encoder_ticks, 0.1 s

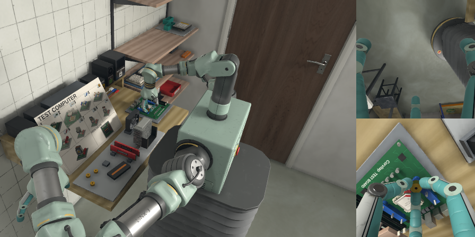R joints 76 65 -89 90 -124 93 161, 477 -440 50, 0 0 -100, 95 31 0, 13, tips 0 -14 146, 13 8 146, -13 8 146. L joints 135 81 -110 119 -125 139 -86, 329 427 307, 0 0 -100, 30 -95 0, 142, tips 0 82 147, 71 -41 147, -71 -41 147. Torso joints 370. Base. Camera -89 765 1011, 24 -76 -60, -92 -38 12
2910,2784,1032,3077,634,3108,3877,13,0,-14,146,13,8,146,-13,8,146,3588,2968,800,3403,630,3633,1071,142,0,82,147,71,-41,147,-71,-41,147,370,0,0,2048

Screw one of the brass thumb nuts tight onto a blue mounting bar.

2911,2784,1031,3077,635,3109,3871,0,0,-10,145,8,4,144,-8,5,144,3588,2969,800,3403,630,3633,1071,142,0,82,147,71,-41,147,-71,-41,147,370,0,0,2048
